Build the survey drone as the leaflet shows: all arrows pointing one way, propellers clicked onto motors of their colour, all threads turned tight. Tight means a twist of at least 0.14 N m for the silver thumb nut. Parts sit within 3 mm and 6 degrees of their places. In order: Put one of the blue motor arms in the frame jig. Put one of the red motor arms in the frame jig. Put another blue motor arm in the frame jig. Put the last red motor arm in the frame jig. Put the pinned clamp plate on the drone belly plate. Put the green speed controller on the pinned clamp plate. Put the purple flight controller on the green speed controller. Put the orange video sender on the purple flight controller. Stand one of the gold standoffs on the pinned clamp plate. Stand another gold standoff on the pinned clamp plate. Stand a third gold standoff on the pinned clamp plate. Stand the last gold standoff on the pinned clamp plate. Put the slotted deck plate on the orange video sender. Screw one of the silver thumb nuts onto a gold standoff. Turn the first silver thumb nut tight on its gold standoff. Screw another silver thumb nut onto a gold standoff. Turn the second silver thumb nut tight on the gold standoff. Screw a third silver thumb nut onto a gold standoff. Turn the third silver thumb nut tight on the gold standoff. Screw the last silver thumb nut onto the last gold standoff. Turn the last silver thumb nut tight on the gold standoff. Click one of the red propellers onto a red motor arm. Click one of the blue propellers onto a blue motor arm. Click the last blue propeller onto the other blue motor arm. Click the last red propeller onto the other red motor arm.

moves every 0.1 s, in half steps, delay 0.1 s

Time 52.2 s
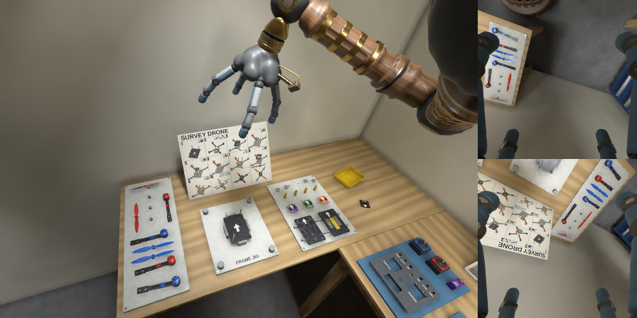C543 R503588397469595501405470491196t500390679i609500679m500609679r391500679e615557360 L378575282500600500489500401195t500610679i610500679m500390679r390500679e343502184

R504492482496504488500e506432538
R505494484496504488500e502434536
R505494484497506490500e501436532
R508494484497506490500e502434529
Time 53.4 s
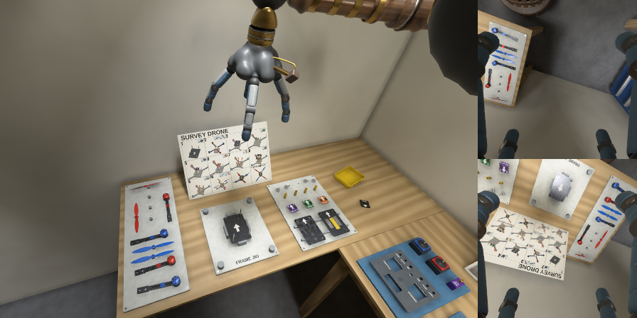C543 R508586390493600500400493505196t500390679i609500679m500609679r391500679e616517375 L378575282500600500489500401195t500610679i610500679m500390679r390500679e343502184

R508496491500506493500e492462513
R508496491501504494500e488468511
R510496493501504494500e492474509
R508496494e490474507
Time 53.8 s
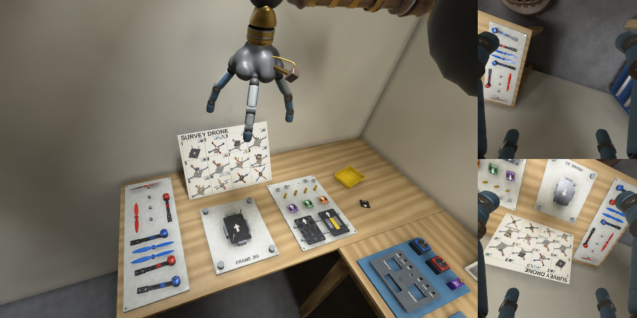C543 R510585388498600500400498510196t500390679i609500679m500609679r391500679e615510377 L378575282500600500489500401195t500610679i610500679m500390679r390500679e343502184

R505496494500502497500
R505496496500502497500
hold
hold
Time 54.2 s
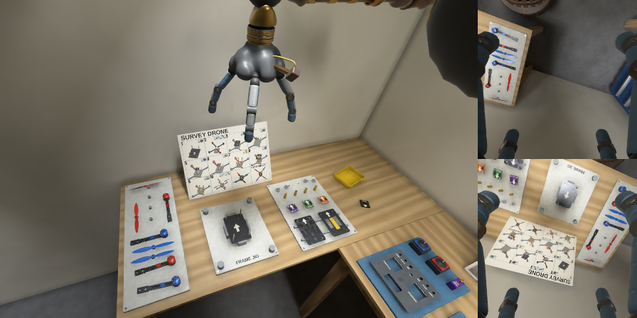C543 R511585388500600500401500511196t500390679i609500679m500609679r391500679e615507377 L378575282500600500489500401195t500610679i610500679m500390679r390500679e343502184

hold
B499498497
R502498496 B495490485
B489479468
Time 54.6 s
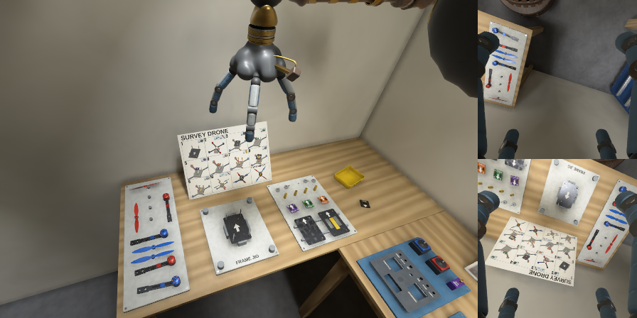C543 R514585388500600500401500513196t500390679i609500679m500609679r391500679e619507376 L380575284501600500487500401195t500610679i610500679m500390679r390500679e344503187

B483469453
B478462442
B476458436
B476459436
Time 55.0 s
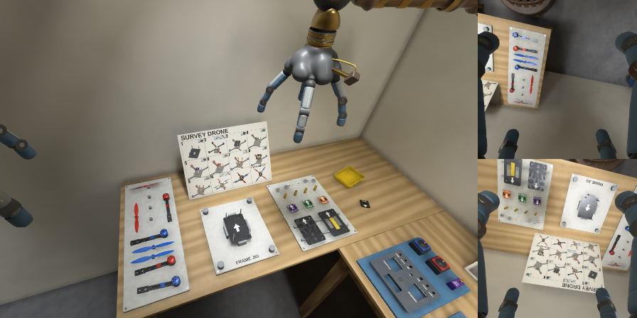C543 R560585388500600500404500529196t500390679i609500679m500609679r391500679e660507357 L409575309500600500471500404195t500610679i610500679m500390679r390500679e356502219

R495498494500500500500 B478463443
B483470453
L480504493502500499500 B489480467
B495492484
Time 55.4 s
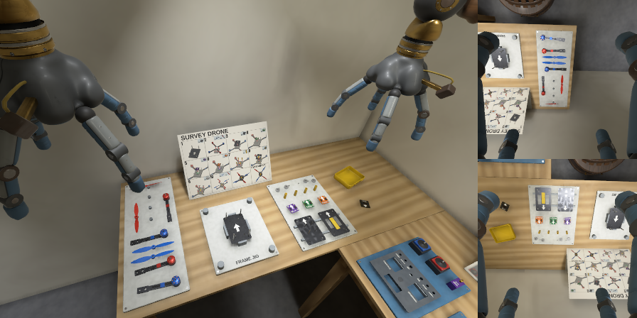C543 R598585381499600500410499543196t500390679i609500679m500609679r391500679e691507338 L438574324499600500457499410195t500610679i610500679m500390679r390500679e371503242

hold
R491498502 L490504500
hold
hold
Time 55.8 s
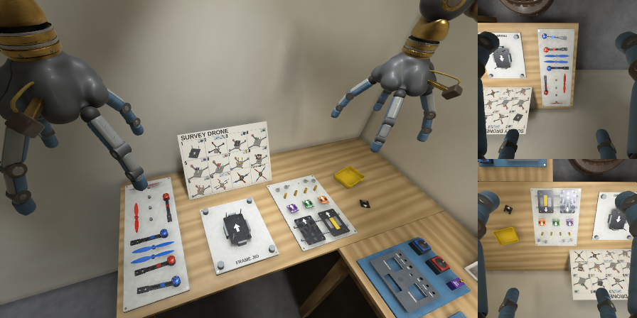C543 R595585381501600500410501543196t500390679i609500679m500609679r391500679e691507337 L435575325501600500457500410195t500610679i610500679m500390679r390500679e371503244

hold
hold
hold
hold
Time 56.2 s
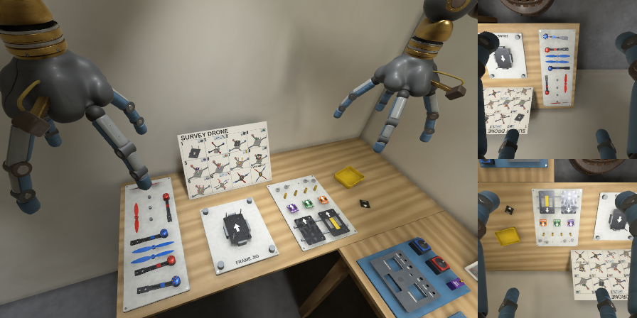C543 R599585380500600500410500544196t500390679i609500679m500609679r391500679e692507336 L438574325500600500456500410195t500610679i610500679m500390679r390500679e371502244

hold
hold
R498502497 L498502497
R502508496e500510503 L502508496e500510503
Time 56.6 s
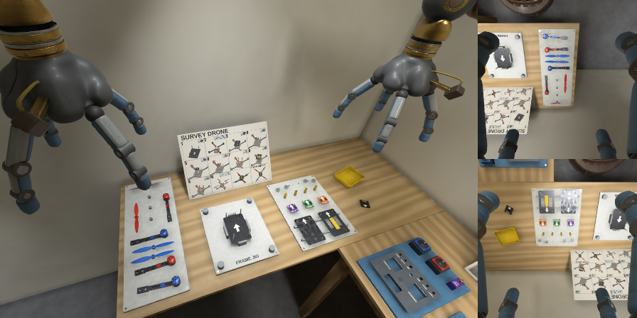C543 R597585381500600500410500543196t500390679i609500679m500609679r391500679e692507336 L437575325500600500456500410195t500610679i610500679m500390679r390500679e371503244

R504516495e498520504 L504516495e500520503
R504524495e498528504 L504524495e501528504
R502532499e498534504 L500532497e501534504
R499540498e496544505 L499540498e501542504
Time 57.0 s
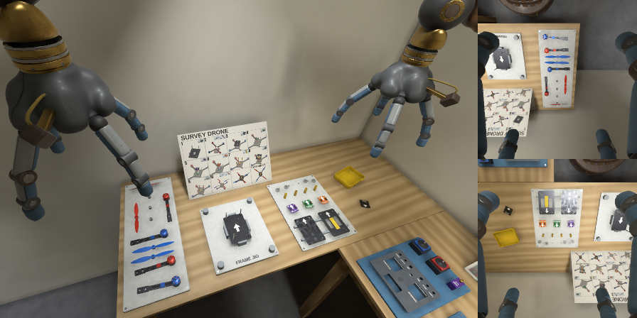C543 R598591380500600500410500544196t500390679i609500679m500609679r391500679e692513336 L437581325500600500456500410195t500610679i610500679m500390679r390500679e371508244

R499546498e496548505 L499546498e501548504
R500552497e498552504 L500554497e499554506
R500552497e498552504 L500552497e499552506
R500548497e496548505 L500546497e501548504
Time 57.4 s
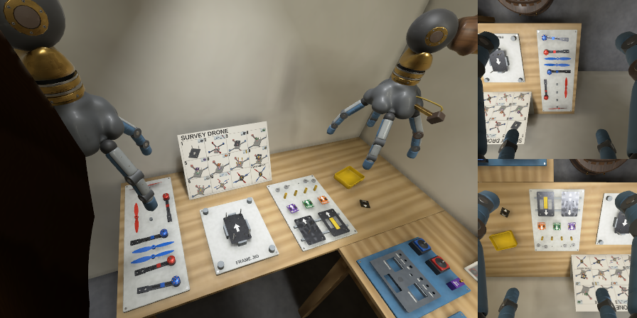C543 R598602381500600500410500544196t500390679i609500679m500609679r391500679e692524336 L437592325500600500456500410195t500610679i610500679m500390679r390500679e371520244

R500542497e496544505 L502542496e501544504
R502532496e498536504 L502534496e501536504
R499534496e496536505 L500534497e501536504
R499534496e496536505 L500534497e501536504
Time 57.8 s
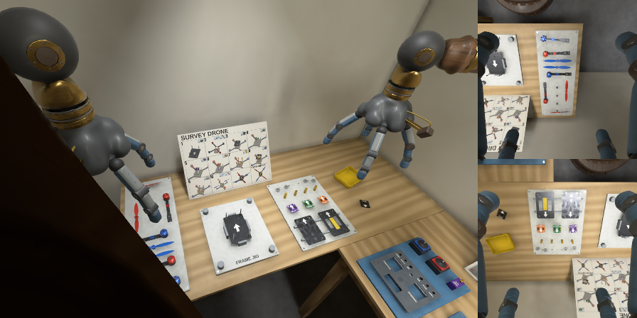C543 R598611381500600500410500544196t500390679i609500679m500609679r391500679e692533336 L437601325500600500456500410195t500610679i610500679m500390679r390500679e371528244

R500536497e498538504 L499536498e501538504
R500540497e498544504 L499540498e501544504
R500542497e498546504 L500544497e501546504
R500542497e496546505 L500544497e501546504
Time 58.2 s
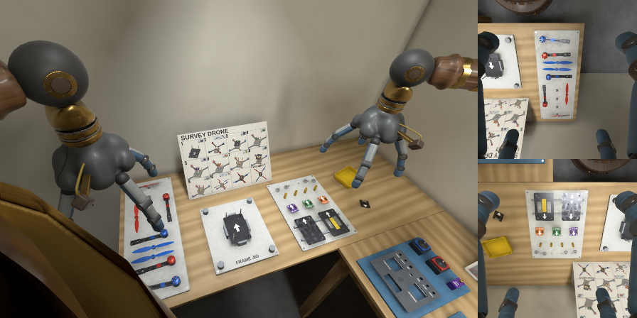C543 R598620380500600500410500544196t500390679i609500679m500609679r391500679e692542336 L437610325500600500456500410195t500610679i610500679m500390679r390500679e371537244

R500544497e498546504 L500542497e501546504
R500544497e498546504 L500542497e501546504
R500542497e498544504 L500544497e501546504
R500542497e496544505 L500544497e501544504
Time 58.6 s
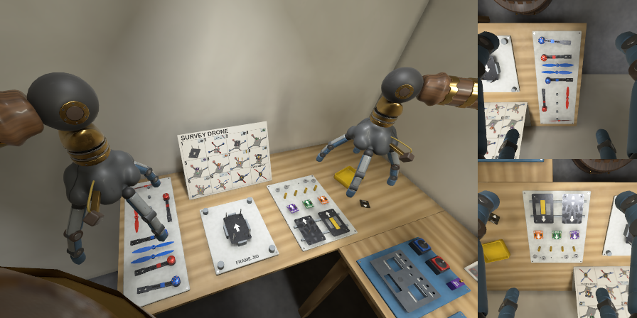C543 R598630380500600500410500544196t500390679i609500679m500609679r391500679e692552336 L437620325500600500456500410195t500610679i610500679m500390679r390500679e371548244

R499544498e496548505 L500544497e501546504
R500538497e498540504 L500536497e500540503
R500534497e498536504 L500534497e500538503
R500538497e498542504 L500540497e501542504
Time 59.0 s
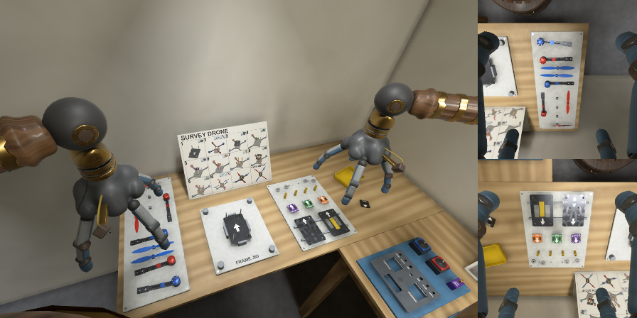C543 R598639380500600500410500544196t500390679i609500679m500609679r391500679e692561336 L437629325500600500456500410195t500610679i610500679m500390679r390500679e371557244

R500544497e498546504 L500544497e501546504
R502542499e498544504 L500542497e501544504
R500542500e498544504 L500542497e501544502
R500544497e498546504 L500544497e500546503
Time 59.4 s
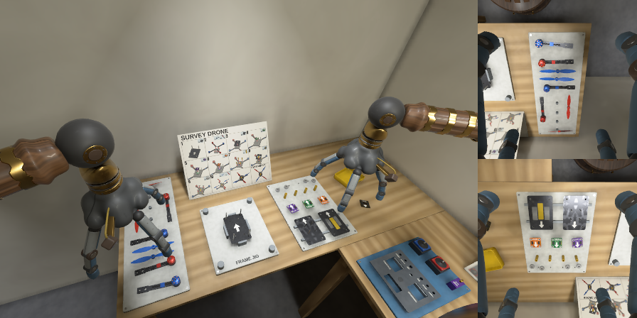C543 R598649381500600500410500544196t500390679i609500679m500609679r391500679e692571336 L437639325500600500456500410195t500610679i610500679m500390679r390500679e371566244

R499542496e498544504 L500542497e501546504
R500534497e498540504 L500534497e501540504
R500526497e498532504 L500526497e501532504
R500518497e498522504 L500520497e500520503
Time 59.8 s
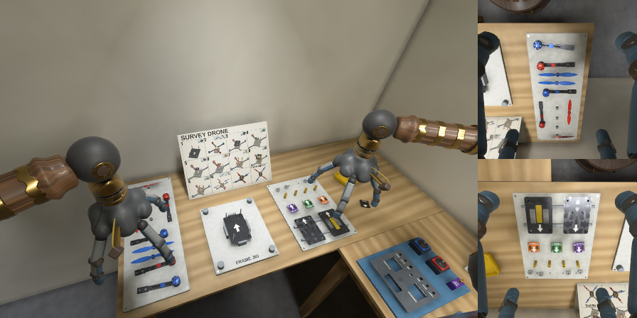C543 R598657380500600500410500544196t500390679i609500679m500609679r391500679e692580336 L437647325500600500456500410195t500610679i610500679m500390679r390500679e371575244

R499510498e498514504 L499510498e501510504
Le500504503
R500500497 L500502497
hold
